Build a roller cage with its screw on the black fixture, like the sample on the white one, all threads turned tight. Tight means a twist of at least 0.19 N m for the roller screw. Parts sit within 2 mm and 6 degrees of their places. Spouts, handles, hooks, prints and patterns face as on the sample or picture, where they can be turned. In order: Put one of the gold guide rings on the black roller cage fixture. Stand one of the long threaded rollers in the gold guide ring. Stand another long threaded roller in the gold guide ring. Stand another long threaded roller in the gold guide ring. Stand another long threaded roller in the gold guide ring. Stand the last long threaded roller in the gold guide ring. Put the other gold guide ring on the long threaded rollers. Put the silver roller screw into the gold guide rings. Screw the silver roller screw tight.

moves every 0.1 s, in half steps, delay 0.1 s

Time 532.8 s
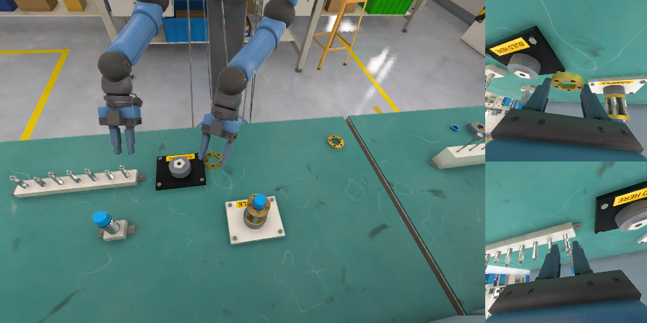C556 R422641350501578437600500503026e432583465 L482642346477577441593500463058e534583451

L398492498500518500500
L408496500500516500500
L439506501500510500500
L474516501
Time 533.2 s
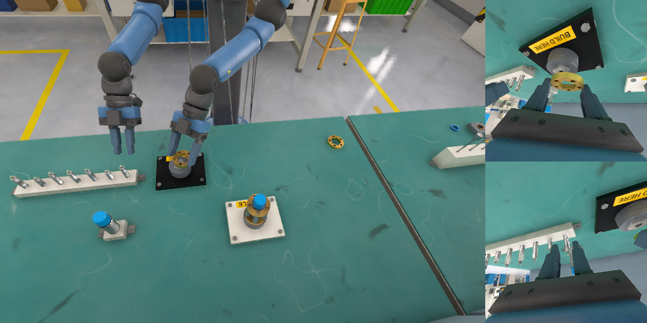C556 R422641350501578437600500503026e432583465 L461641346470578444588500452058e526580443

L494516501
L498508501
hold
hold
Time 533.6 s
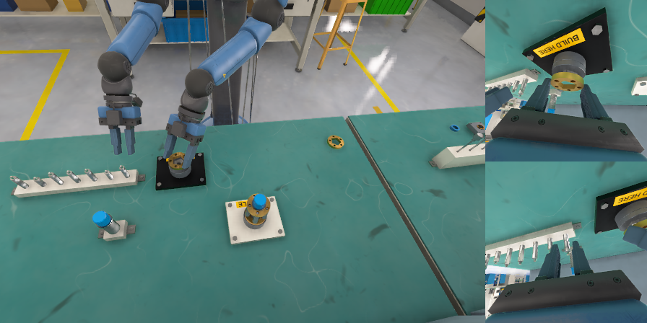C556 R422641350501578437600500503026e432583465 L459644346470578445588500452058e523579441

hold
R499508489 L500506500501500502500
R500516476 L502512499
R501520469 L502512499
R501522469 L500510500
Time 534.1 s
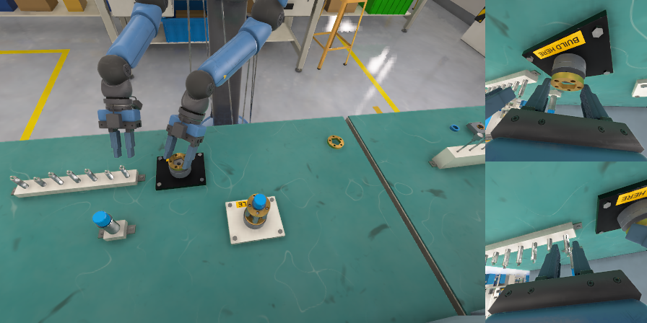C556 R422643347501578437600500503026e431583462 L459646346469577445588500452058e523579440

R501518473 L500508500
R499512478 L501506502
R499508487499500498500 L501502502
R500504496
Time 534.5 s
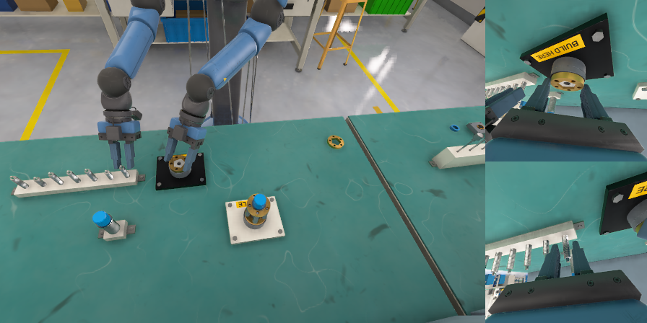C556 R422647341502578437600500503026e431582455 L459648346469577445588501452058e523579440

hold
hold
R499498498498500501486 L500502500500500500520
hold
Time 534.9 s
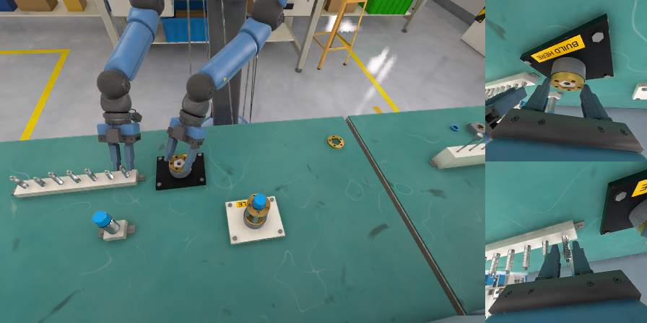C556 R422648340502577437600499503026e430582454 L459648346469577445588501452058e523579440

hold
L500500500
hold
hold
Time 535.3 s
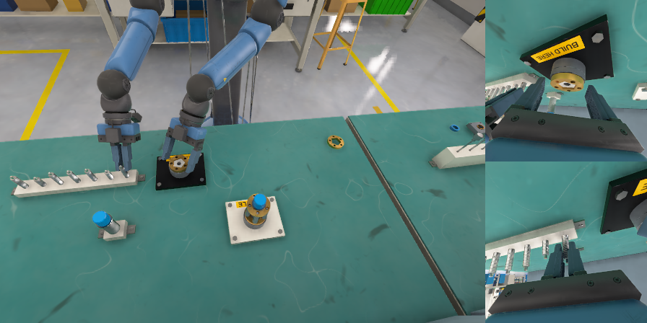C556 R422647340502577436600500503013e430582455 L459648346469578445588501452078e523579440

L501496502
L502478504
L502456505
L503430507
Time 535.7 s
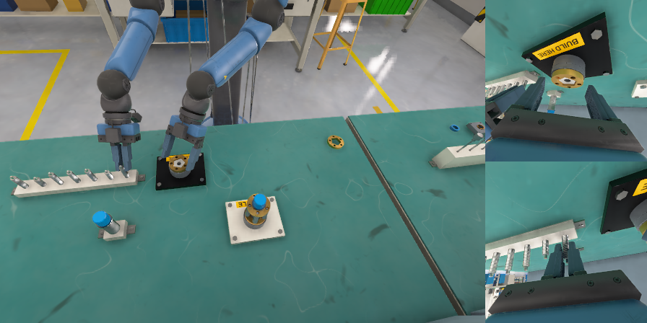C556 R422647340502577436600500503013e430582455 L459644346469577445588501452078e523579441

R501498502 L506408508
R503480501 L508398512
R512462501500496500500 L517400512
R546460505500492500500 L552430509500496500500
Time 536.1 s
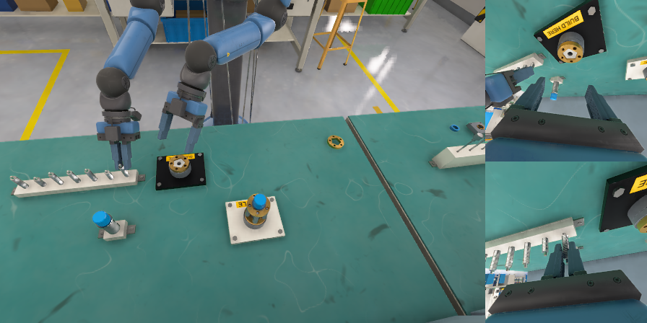C556 R422645340502577436600500503013e430582455 L461624349469577445588501452078e527581445

R583466508500488500500 L590466505502492499500
R603468510500484500500 L608486506502490499500
R606472511500484500500 L611492507500490500500
R603476510500484500500 L612496508500490500500
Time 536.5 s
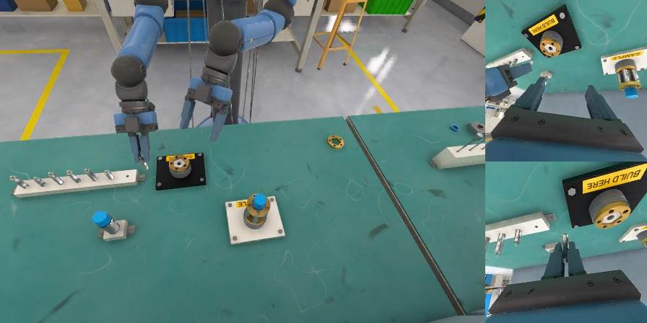C556 R441637342508577437599500513013e433583458 L480617350472578444590501457078e533583451

R594480508500486500500 L609496512501490497500
R562496507500490500500 L609496516501490497500
R530512504 L608494519500488500500
R512514501 L608494521500488500500
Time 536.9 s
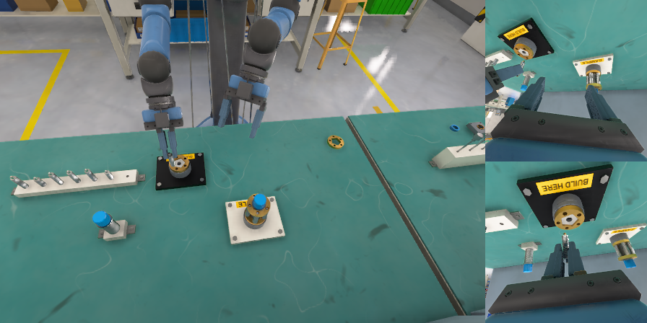C556 R458635344513577438598501521013e435583458 L505616353477578442593501463078e540584461

R504506500 L607496523501490497500
L606496526501490497500
R500500500 L607496528502488499500
L606496531502488499500
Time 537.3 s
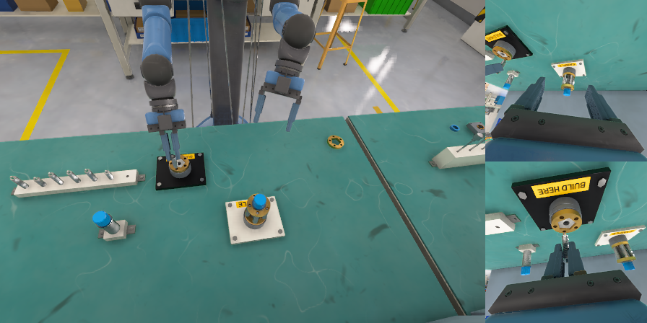C556 R459637344514577438598500522013e435583458 L532614359482579441596501472078e540583472

L605494533499490498500
L606496535501490497500
L604496536502490499500
L603496539502490499500
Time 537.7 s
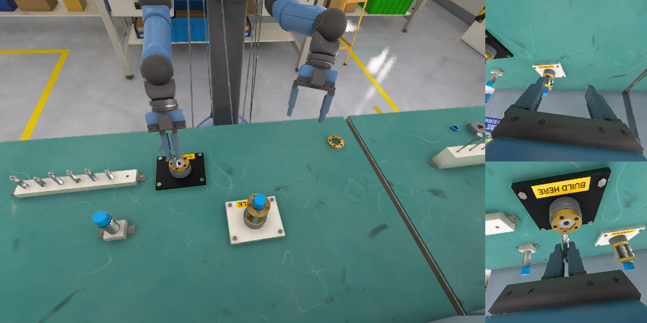C556 R459637344514577438598500522013e435583458 L552613366486579440598501478078e537583475

L604496540501488497500
L603496543501488497500
L602496546502490499500
L600496546502490499500
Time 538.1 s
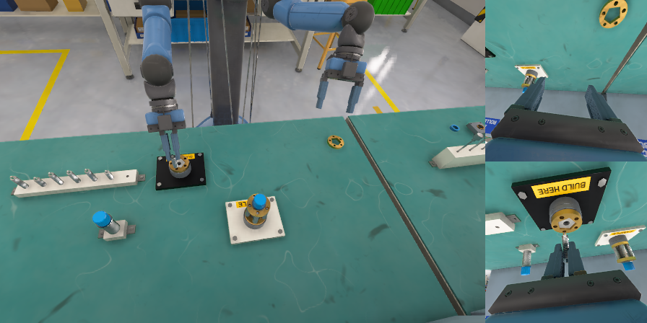C556 R459637344514577438598500522013e435583458 L575612375491579440599500486078e533583473

L597502544502490499500
L577534538502492499500
L551568525502494499500
L526592513
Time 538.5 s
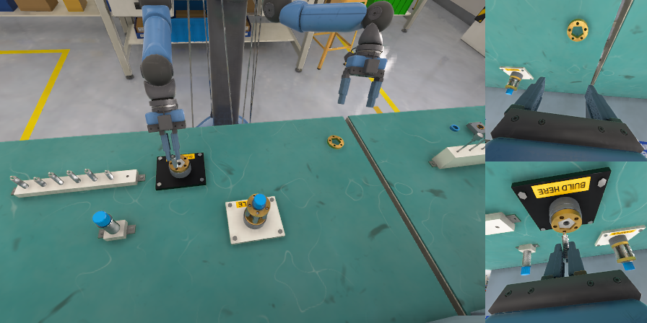C556 R459637344514577438598500522013e435583458 L593617384495580440600501492078e534583468

L508604503
L500606500
L500598500
L500572500
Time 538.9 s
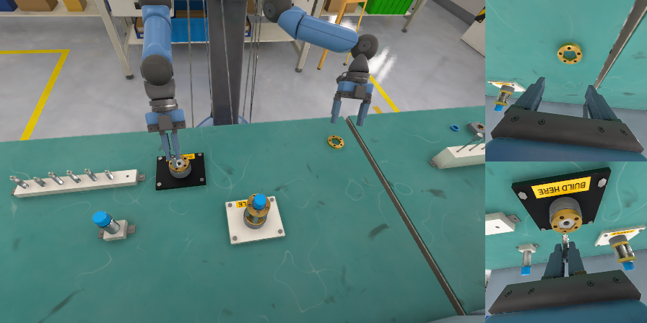C556 R459637344514577438598500522013e435583458 L595639385495580440600501493078e534583467

L500546500
L500524500
L500510500
hold
